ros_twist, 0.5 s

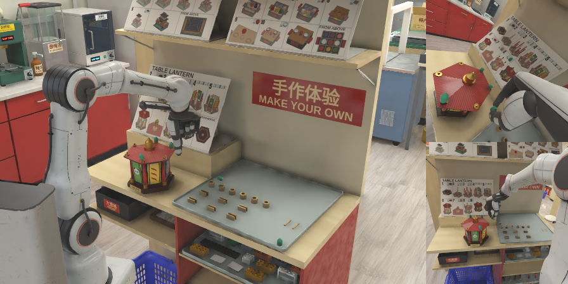R 612 -117 167, 1 -2 -100, 99 16 1, 1, tips 21 51 176, 23 83 177, 10 64 89, -15 61 79, -31 59 72. Base. Camera -814 -572 831, 90 21 -39, 22 -97 0

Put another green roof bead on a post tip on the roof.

twist: {linear: {x: -0.034, y: 0.080, z: 0.010}, angular: {x: -0.01, y: 0.00, z: 0.15}}
gripper: {position: 0.000}
thumb: {thumb_x: 0.000, thumb_y: 0.000, thumb_z: 0.000}
index: {index_x: 0.000, index_y: 0.000, index_z: 0.000}
middle: {middle_x: 0.000, middle_y: 0.000, middle_z: 0.000}
ring: {ring_x: 0.000, ring_y: 0.000, ring_z: 0.000}
little: {little_x: 0.000, little_y: 0.000, little_z: 0.000}
cmd_vel: {linear: {x: 0.000, y: 0.000}, angular: {z: 0.000}}
